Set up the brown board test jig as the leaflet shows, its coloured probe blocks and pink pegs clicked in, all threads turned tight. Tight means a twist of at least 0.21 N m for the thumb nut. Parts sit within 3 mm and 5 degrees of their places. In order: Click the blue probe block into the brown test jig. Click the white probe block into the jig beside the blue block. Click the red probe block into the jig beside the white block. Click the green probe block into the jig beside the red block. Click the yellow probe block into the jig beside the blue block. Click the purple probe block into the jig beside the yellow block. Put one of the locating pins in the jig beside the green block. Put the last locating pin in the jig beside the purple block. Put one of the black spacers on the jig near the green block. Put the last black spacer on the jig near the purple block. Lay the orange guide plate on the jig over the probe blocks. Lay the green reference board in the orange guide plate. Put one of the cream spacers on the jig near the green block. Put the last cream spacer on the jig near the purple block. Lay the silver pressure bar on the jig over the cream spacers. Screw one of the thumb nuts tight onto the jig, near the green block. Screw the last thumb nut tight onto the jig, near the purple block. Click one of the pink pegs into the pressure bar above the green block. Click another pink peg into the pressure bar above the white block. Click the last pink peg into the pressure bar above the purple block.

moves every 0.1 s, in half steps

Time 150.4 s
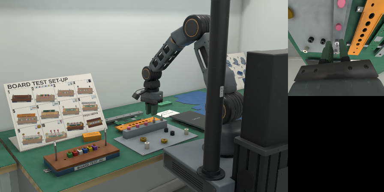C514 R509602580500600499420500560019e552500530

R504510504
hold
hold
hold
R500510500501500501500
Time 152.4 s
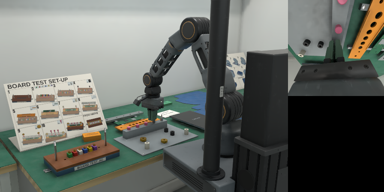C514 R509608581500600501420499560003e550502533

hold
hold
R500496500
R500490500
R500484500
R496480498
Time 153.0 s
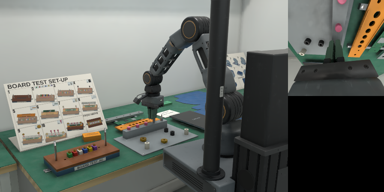C514 R509606581500600501420499560003e551501532

R478470487500498500500
R459462472500494500500
R436466455500490500500
R423476443500490500500
R418482434500488500500
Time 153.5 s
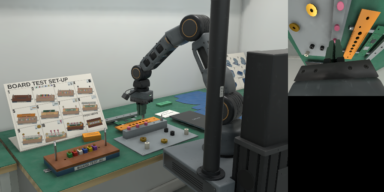C514 R494598570500600501416499554003e549500526

R417484430499488501500
R421488429499488501500
R422490427500488500500
R421492426500486500500
R422492424499486501500
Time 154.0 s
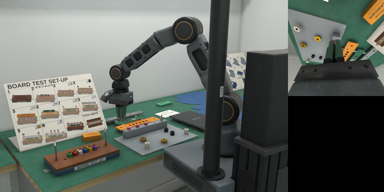C514 R472595550500600501410499543003e540502520

R425494425499488501500
R425494422499488501500
R425496422500486500500
R426498419500486500500
R428500419499486501500
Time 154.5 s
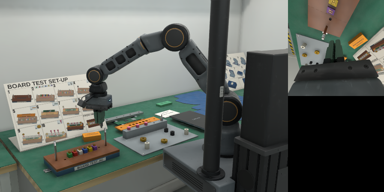C514 R452593528500600501405499532003e529507513

R430500418499486501500
R431502416500486500500
R433506418500488500500
R437512417499486501500
R441520416499486501500
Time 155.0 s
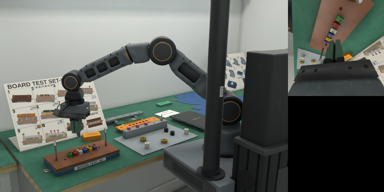C514 R434595505500600501402500519003e516518505

R446532417499488501500
R456546426500490500500
R473550452500492500500
R489546475
R498530494
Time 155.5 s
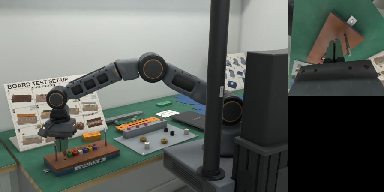C514 R425607490500600501401500512003e506532497

R499516499
R500508500
hold
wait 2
R501502501
R501504501500498500500
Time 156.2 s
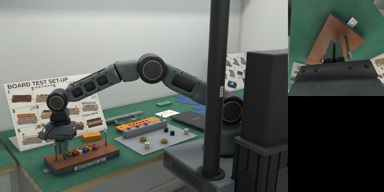C514 R425608490500600501401500512003e506533497

R501506501
R500510500
R500512500
R500512500
R500508500
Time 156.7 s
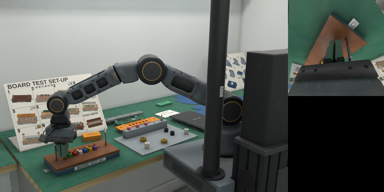C514 R425611490500600501401500511003e505534497

hold
hold
R501500501500500500510
R501500501500500500508
hold
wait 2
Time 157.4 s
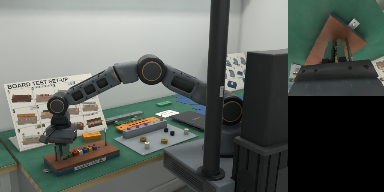C514 R426611491500600501401500511011e505534497

hold
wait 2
R500484500
R501464501
R515448514
R529442530500498500500
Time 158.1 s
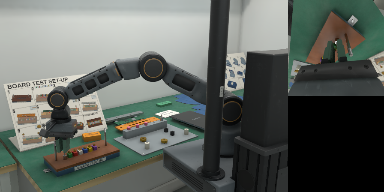C514 R427605492500600501401500511011e507530498

R549448550500496500500
R565460568500494500500
R573474574500494500500
R575480575500494500500
R576486577500494500500
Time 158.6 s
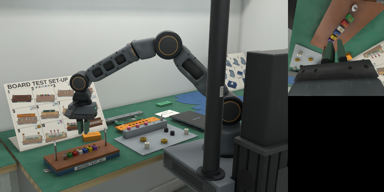C514 R444595509499600501400499506011e522512506

R576490577501494499507
R575492575501494499500
R575494575501494499500
R576494580500494500500
R575496578499494499500
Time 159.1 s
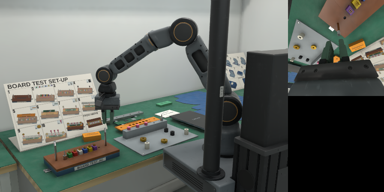C514 R465593530499600501400499500018e537502512

R576498577500494497500
R576498577501494499500
R576498577
R576500577500494500500
R575502578501494499500
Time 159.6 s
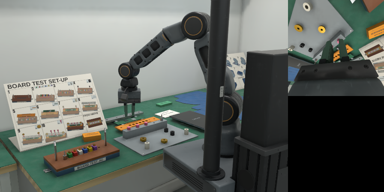C514 R486592551499600500400499495018e549497517

R575502578501494499500
R575504578501494499500
R575506578501494499500
R575510578500494500500
R575514578500494500500
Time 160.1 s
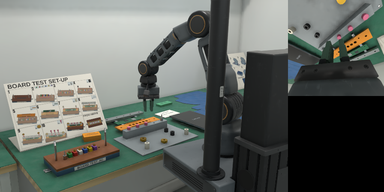C514 R506594572499600500401499489018e556497522

R572520575501494499500
R567526569
R548532551501496499500
R526534530
R513526515
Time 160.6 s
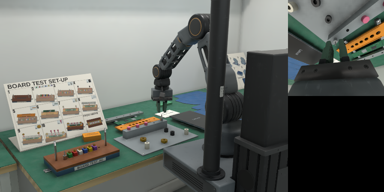C514 R521601587499600501401500486018e557499531

R504512507
R500504500
hold
hold
hold
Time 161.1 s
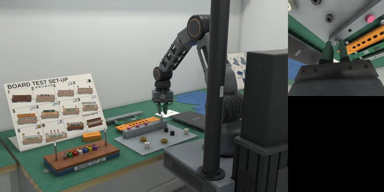C514 R522603588500600501401500486018e557500532

R499512501
R500522500499500499500
R500522500
R500518500
R500514500
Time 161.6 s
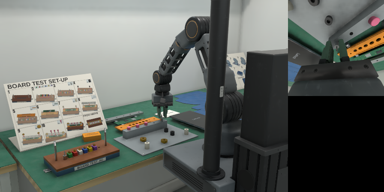C514 R522608588500600500401501485018e555501535

R500508500
hold
hold
R500500500500500500482
hold
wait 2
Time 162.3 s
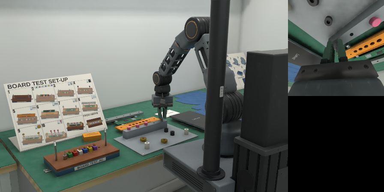C514 R522608588500600500401500485009e555501535

hold
hold
hold
hold
R500496500
R500492500
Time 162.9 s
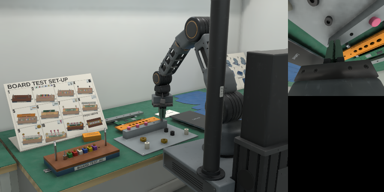C514 R522608588500600500401500485003e555501535

R500484500
R496480501
R476474497500498500500
R453472489500494500500
R429470477500490500500
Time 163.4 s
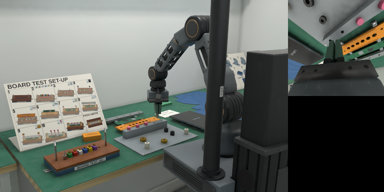C514 R514601586500600501402501482003e554500532

R416470465499488501500
R409472455499486501500
R412474449500486500500
R416474444500486500500
R417474440499486501500
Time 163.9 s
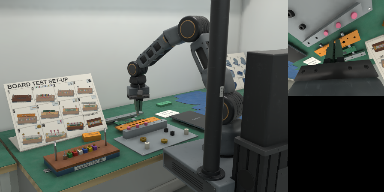C514 R490594573501600501405501470003e547501527

R420474434499484501500
R423476432500484500500
R428478428501484501500
R431480425499484501500
R435484421499484501500
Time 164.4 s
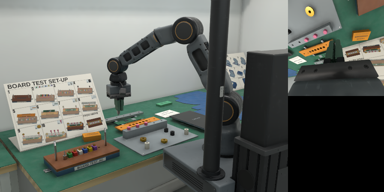C514 R470587553500600501410500456003e540502521

R439490415499484501500
R443494411500484500500
R449502409500484500500
R460520410499484501500
R470538412499484501500
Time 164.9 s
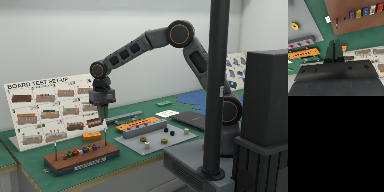C514 R457589528500600501418500442003e533504513

R483560427500488500500
R494574444500492500500
R500568470
R502552487
R502536496
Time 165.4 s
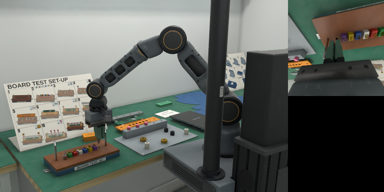C514 R455606518500600501421500438003e525509509

R500522500
R501510501
R501504501
R500502500
hold
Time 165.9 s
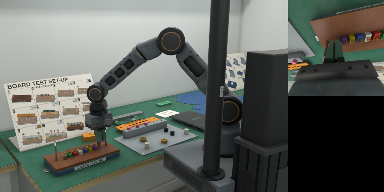C514 R455608518500600501421500438003e524510509

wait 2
R500500500
R500504500499498501500
R501506499
R503508500
R500508500
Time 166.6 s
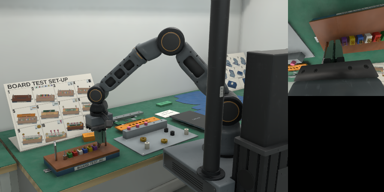C514 R455610517499600500422499438003e524511509

R500508500
R500506500
R500506500
R500506500
hold
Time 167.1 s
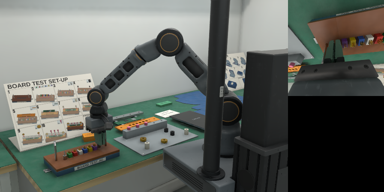C514 R455611517499600500422499438003e523511510

hold
R500500500500500500510
R500500500500500500508
hold
hold
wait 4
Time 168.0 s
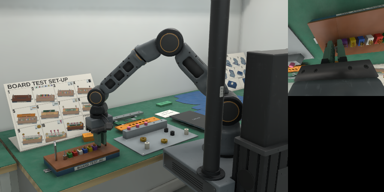C514 R455611517499600500422499438011e523511510

R500484500
R501464501
R503436503500502500500
R508418506
R519408515504506502500
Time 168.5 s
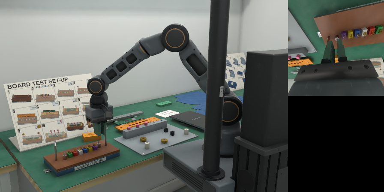C514 R456599518499600500421499438011e529507509

R532410528507510505500
R550430544511516506500
R564458558515520508523
R574482565516524510500
R575500567516524510500
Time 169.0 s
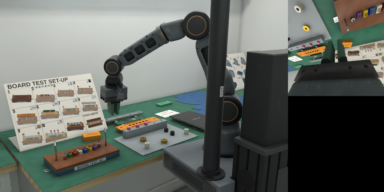C514 R470583531493599512412499452011e548497509

R577514568518524508500
R575522567519526507500
R575528564518526505500
R575532564518524505500
R575534564520524504500
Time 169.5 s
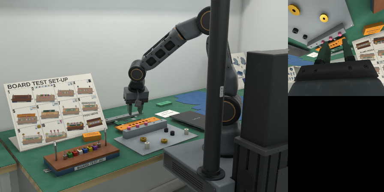C514 R491589549491595530404499473034e560493509

R575536564518524503500
R573540564520524501500
R571540562520524501500
R574544563518524500500
R573544561518522500500
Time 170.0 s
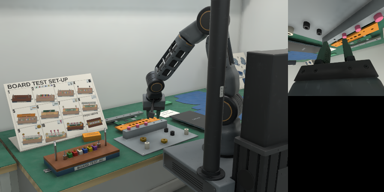C514 R511600566498588547400499496034e560494512

R569548557517520498500
R563548551516520500500
R546546537511516501500
R527540522507508499500
R512526511
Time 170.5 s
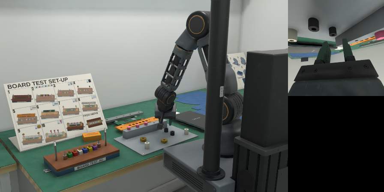C514 R525612578505582557401499511034e553497522

R504512504501502499500
hold
R500502500
hold
hold
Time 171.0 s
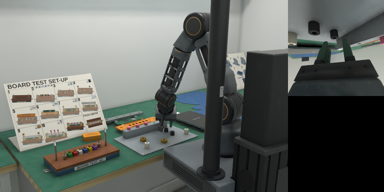C514 R526613579506581558401500512034e552498524

R500510497
R500522497
R499524499
R500520500
R501514499
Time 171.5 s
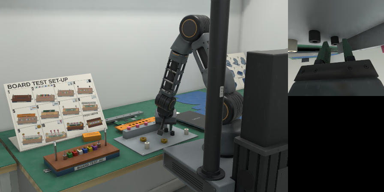C514 R526618578506582558401500512034e548500527

R500508500
hold
hold
R500500500500500500475
hold
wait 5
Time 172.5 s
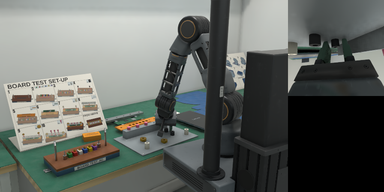C514 R526619578506582558401500512028e547501528

hold
hold
hold
hold
hold
R500488500
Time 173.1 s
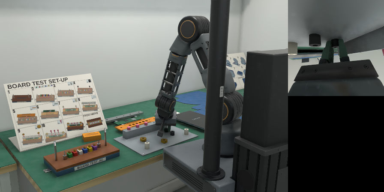C514 R526619578506582558401500512018e547501528

R499472499
R493448493500498500500
R480428483
R458426468500494500500
R436436452500490500500
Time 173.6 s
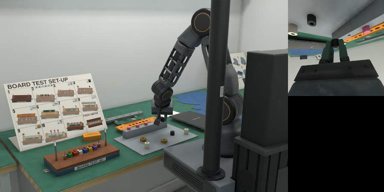C514 R519603573504581558400499508018e557495516

R424454441499490499500
R419466438499490499500
R413474435500488500500
R415480434499488501500
R414482432499488501500
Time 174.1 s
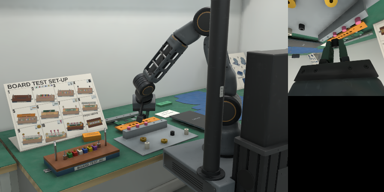C514 R497594555498582558400500498018e556494509

R415486434500488500500
R414488432500488500500
R411490432500488500500
R411492432500488500500
R414492432499486501500
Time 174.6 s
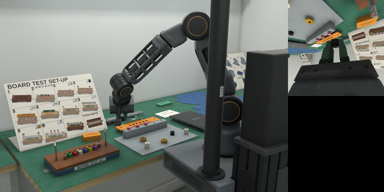C514 R473591536492582557401500486018e545498505

R414494432500486503500
R414494432501488501500
R412496431500488500500
R414496432499488501500
R414498432499488501500
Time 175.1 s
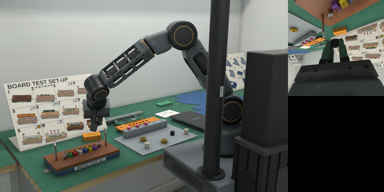C514 R449589517485582556403500475018e531505499

R414500432500488500500
R414500432500486500500
R414502432501488501500
R416504435501488501500
R422508438499488501500
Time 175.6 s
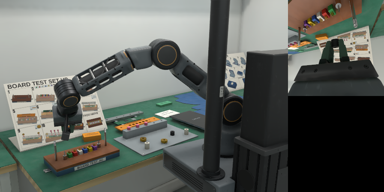C514 R426589499480581554407500464018e516520490

R439512452499490501500
R455514467
R475510484501496501500
R490506495
R499504499
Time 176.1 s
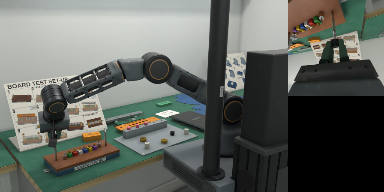C514 R418592492477581553408500460018e509531486

hold
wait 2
R500502503
R500504503
R501506501
R500508500499502501500
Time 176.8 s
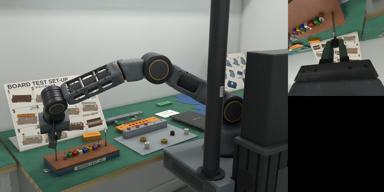C514 R418593492477581553408500460018e509531486

R500508500
R500508500
R500506500
R500502500
hold
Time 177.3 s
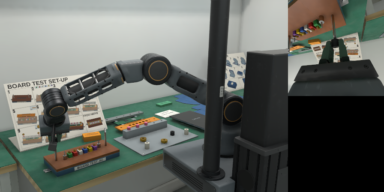C514 R418595492477581553408499461018e508532486

hold
hold
R500512500
R500524500
R500534500
R500538500
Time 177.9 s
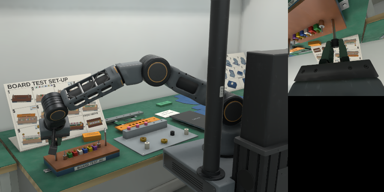C514 R418599492477582553408499461018e507533486

R500542500
R500542500
R501544501
R500540500
R500528500
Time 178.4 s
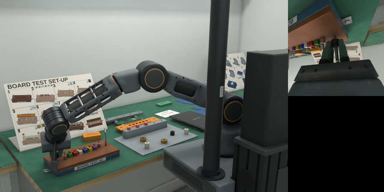C514 R418611492477582553408499461018e505538486

R500512500
R501504501
hold
hold
R500500500501500499510
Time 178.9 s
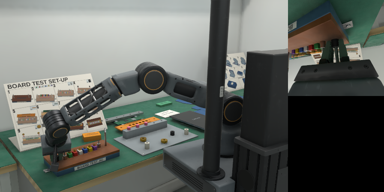C514 R418613492477581553408499461018e505539485

R500500500501500499507
hold
hold
hold
hold
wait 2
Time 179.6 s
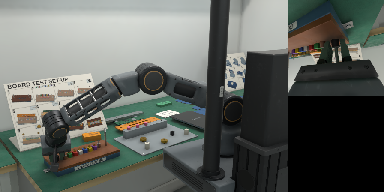C514 R418613492477581554408500461025e504539485

R500484500
R500466500
R500452500
R501442501
R501434501
